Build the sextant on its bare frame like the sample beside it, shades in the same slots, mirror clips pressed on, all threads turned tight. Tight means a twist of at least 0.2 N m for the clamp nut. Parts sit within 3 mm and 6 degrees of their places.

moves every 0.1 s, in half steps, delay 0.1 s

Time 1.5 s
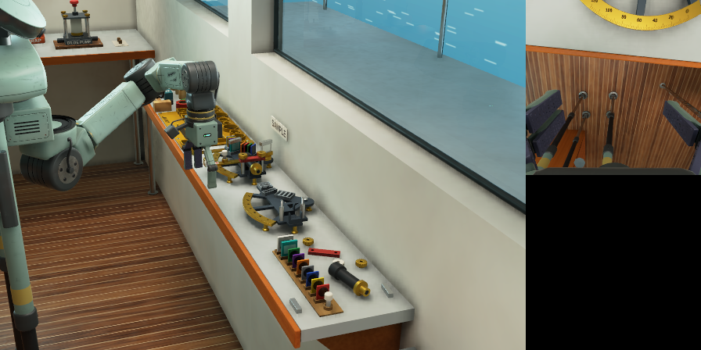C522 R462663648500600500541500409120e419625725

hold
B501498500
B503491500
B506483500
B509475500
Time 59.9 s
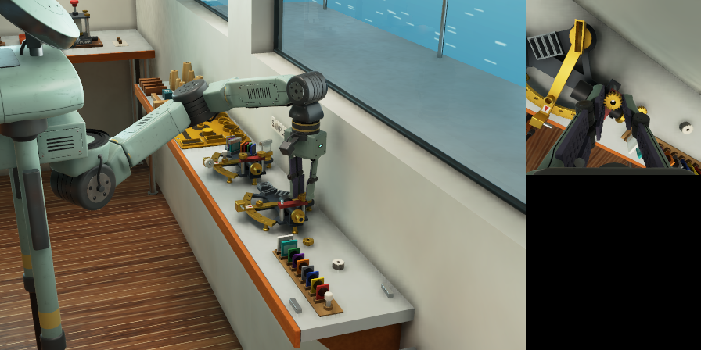C522 R521667639500600500572500431023e454631694

R500498500500622500500
R499498502500620500500e503504499
R499498502500620500500e498496499
R499498502500604500510
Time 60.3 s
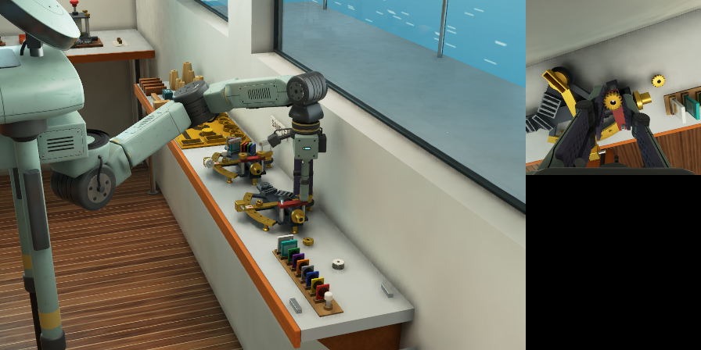C522 R521667639500600500492500400023e454631694

R499498502500524500508
R500498500500436500500
R500500500500388500500
R500500500500380500500
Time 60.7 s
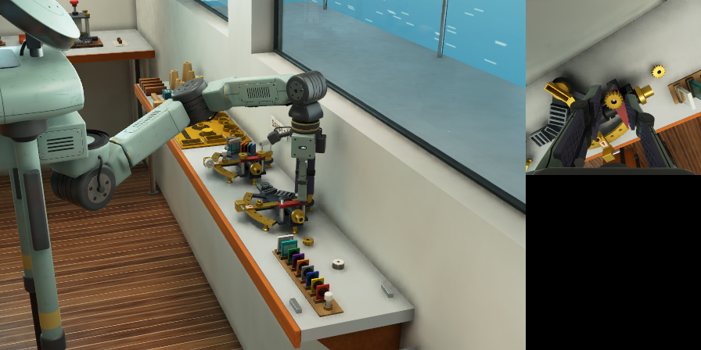C522 R521666639500600500493500400031e454630694

R500500500500378500500e485462494
R500500500500378500500
R500500500500378500500e489474495
R500500500500378500500e497492498
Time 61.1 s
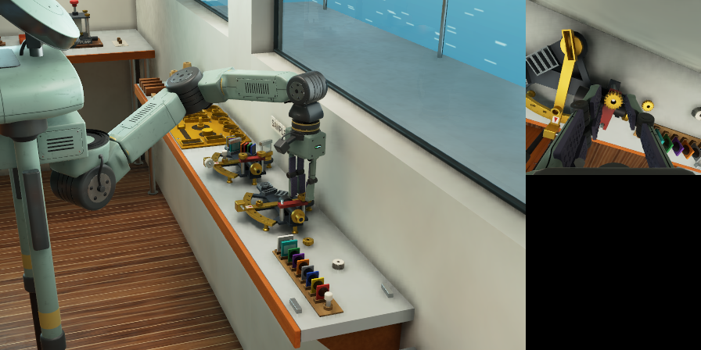C522 R521666639500600500573500432031e451623692

R500500500500382500500e500502500
R500500500501380498500e502504501
R500500500501380498500
R500500500500380500500e500500500
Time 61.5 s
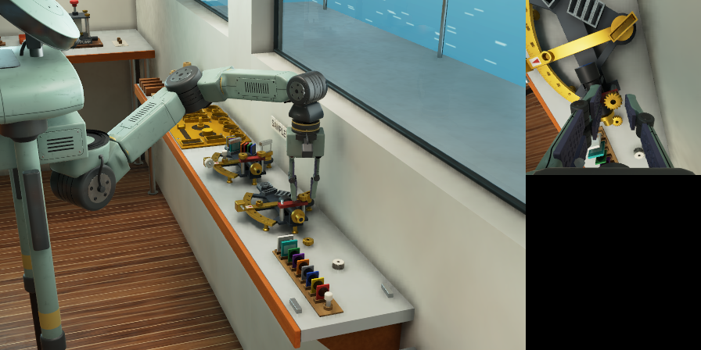C522 R521667639500600501599500512031e450622692

R500500500500378500500e500500500
R500502500500388500500e503508502
R500500500501430498500
R500500500500472500500
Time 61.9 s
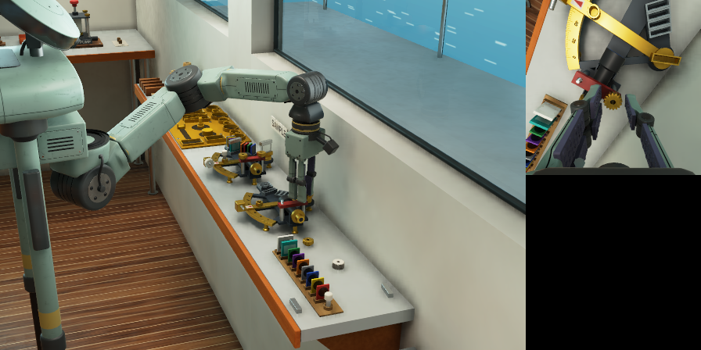C522 R521667639500600500559500581031e450622692

Re502506501
hold
hold
R500498500500550500484
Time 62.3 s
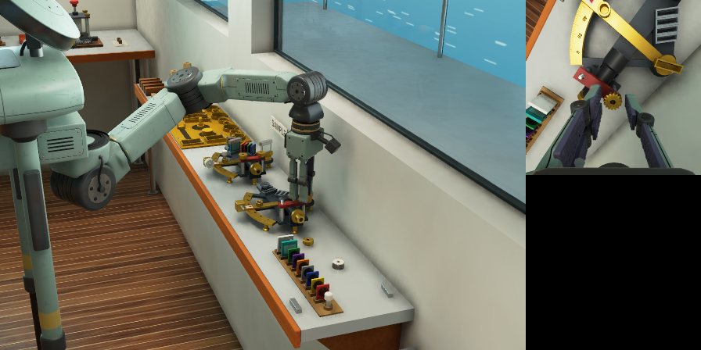C522 R521667639500600500554500584031e451623692

R500500500500598500500
R501502498500618500500
R500500500500618500500
R500500500500620500500
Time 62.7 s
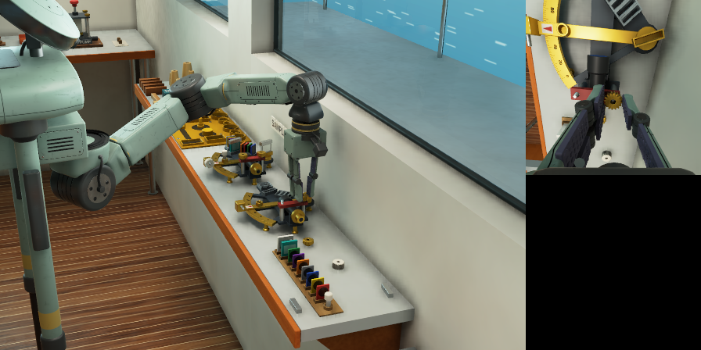C522 R521667639500600501595500532024e453627693

R500500500499622502500e506512502
R500500500499622502500e504500498
R500500500500620500490
R500500500500620500500e498496499
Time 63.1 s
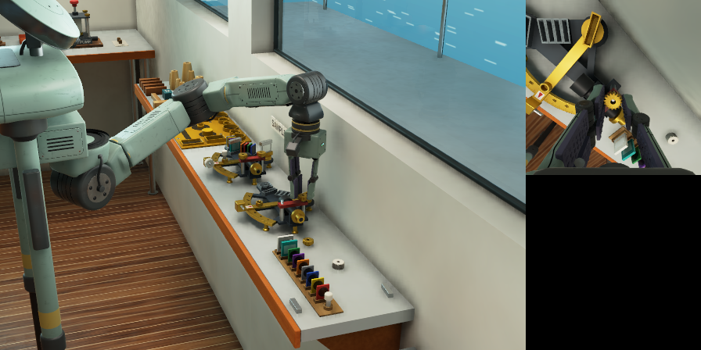C522 R521667639500600500585500447023e454630694

R500500500500620500500
R500500500500620500500e500498500
R500500500502620501500e498494499
R499500502500622500500
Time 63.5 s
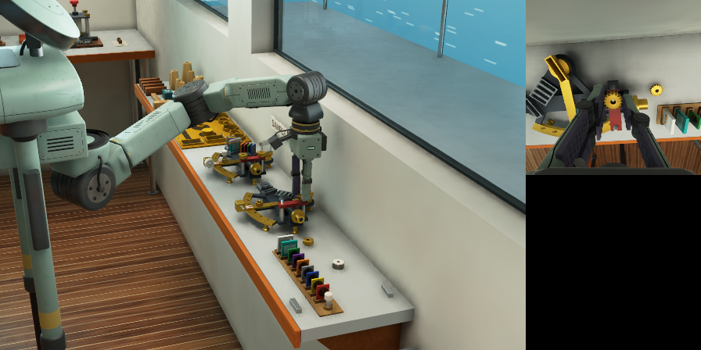C522 R521667639500600500514500401023e454631694

R499500502500604500510
R499500502502524501508
R500500500502436501500
R501500498500388500500
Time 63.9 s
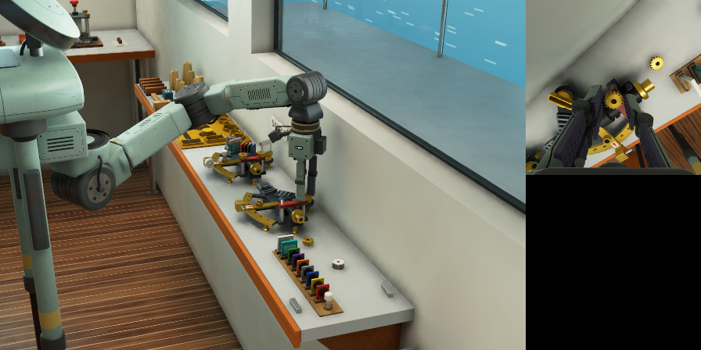C522 R521667639500600501473501404031e455632694

R500500500498380499500e485466497
R499500502500378500500
R500498500501380498500
R500498500501378498500
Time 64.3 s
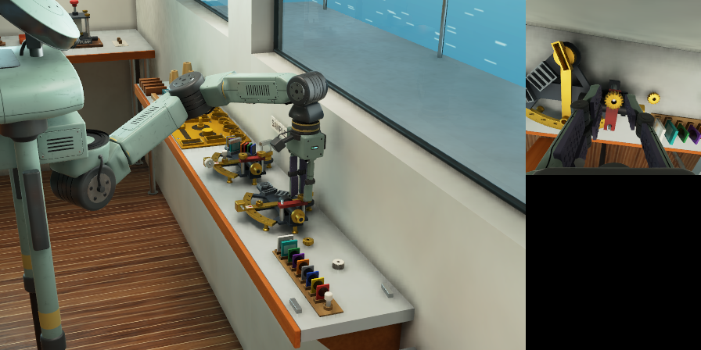C522 R521667639499600501556501417031e452626693

R500500500500378500500e494488498
R500500500498378499500
R500502500500378500500e499500502
R500500500501378498500e500500500
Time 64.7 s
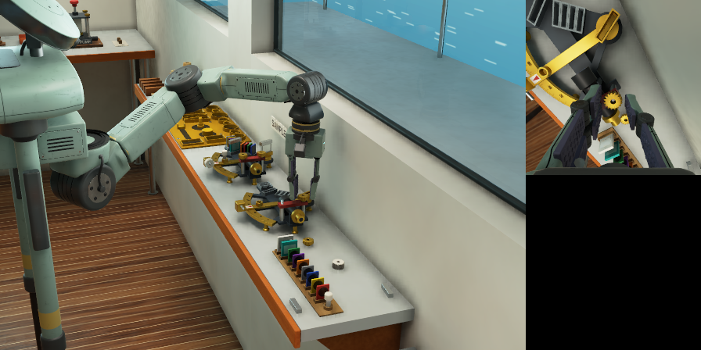C522 R521667639500600500599500490031e450621692

R501500498501378498500e501506503
R500500500500380500500e500500500
R500500500500386500500e500500500
R500500500500426500500
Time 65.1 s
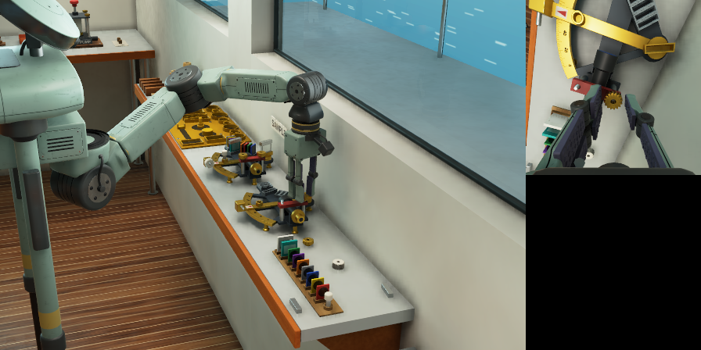C522 R521667639500600500571500570031e450622692

hold
hold
hold
R500500500500546500469
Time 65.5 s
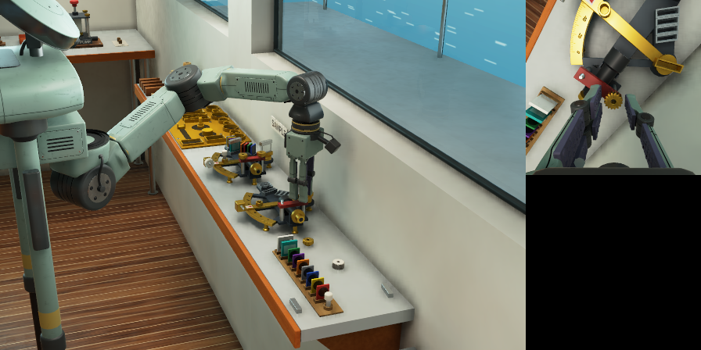C522 R521667639500600500555500584031e450621692

R500500500500592500500
R500500500500614500500
R500500500500614500500
R500500500500616500500
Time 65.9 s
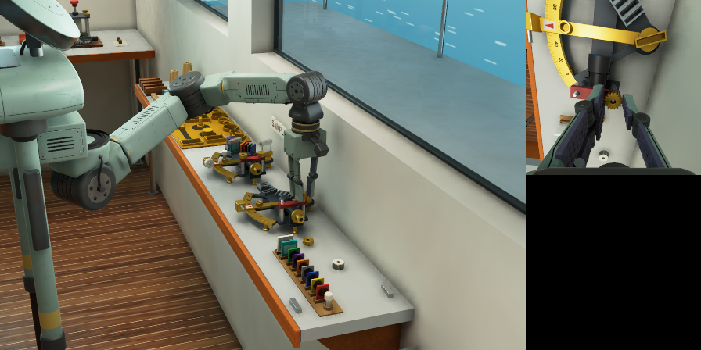C522 R521667639500600500593500536024e452626693

R500500500499618502500
R500500500499618502500e504508501
R500500500500614500500
R500500500500614500500e503504499
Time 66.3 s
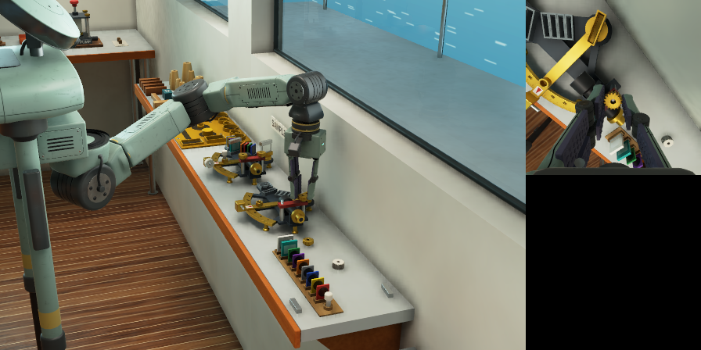C522 R521667639500600500589500454023e454630694

R500500500500616500500e498494499
R500500500500614500500
R500500500500616500500e498496499
R500500500502614501500e497492498
